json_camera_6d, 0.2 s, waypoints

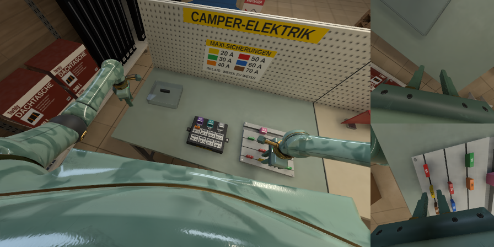R 370 164 621, -1 47 88, 30 -84 45, 23. L -300 -124 735, 0 47 88, 21 86 -46, 40. Base. Camera 685, 0 -47 -88
{"right": {"position": [0.370, 0.164, 0.621], "rotation": [-0.954, -0.267, 0.136, 0.299, -0.841, 0.451], "gripper": 0.023}, "left": {"position": [-0.300, -0.124, 0.735], "rotation": [0.979, -0.182, 0.097, 0.206, 0.862, -0.463], "gripper": 0.040}, "base": [0.000, 0.000, 0.000]}

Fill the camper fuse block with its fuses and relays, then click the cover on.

{"right": {"position": [0.370, 0.167, 0.626], "rotation": [-0.955, -0.269, 0.129, 0.298, -0.843, 0.449], "gripper": 0.023}, "left": {"position": [-0.300, -0.124, 0.735], "rotation": [0.979, -0.182, 0.097, 0.206, 0.862, -0.463], "gripper": 0.040}, "base": [0.000, 0.000, 0.001]}
